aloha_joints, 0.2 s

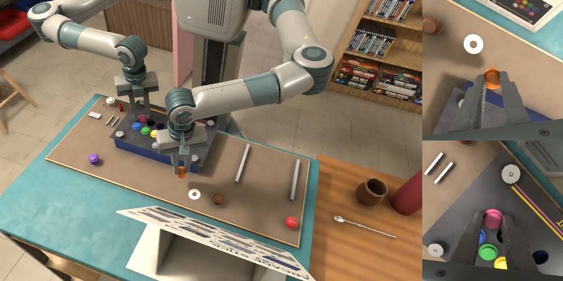R joints 78 29 -83 115 -99 95 48, 521 -88 89, 0 0 -100, -60 80 0, 30. L joints 92 26 -99 83 -88 82 -86, 683 133 100, 0 0 -100, 59 -81 0, 23. Torso joints 715. Base. Camera 1128 320 825, -62 -15 -77, -32 94 8
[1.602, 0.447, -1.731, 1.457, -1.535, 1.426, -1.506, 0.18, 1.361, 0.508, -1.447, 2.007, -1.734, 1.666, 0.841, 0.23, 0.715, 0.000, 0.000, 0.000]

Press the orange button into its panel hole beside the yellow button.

[1.607, 0.447, -1.729, 1.465, -1.532, 1.430, -1.499, 0.00, 1.374, 0.509, -1.436, 2.011, -1.712, 1.676, 0.844, 0.29, 0.715, 0.000, 0.000, 0.000]
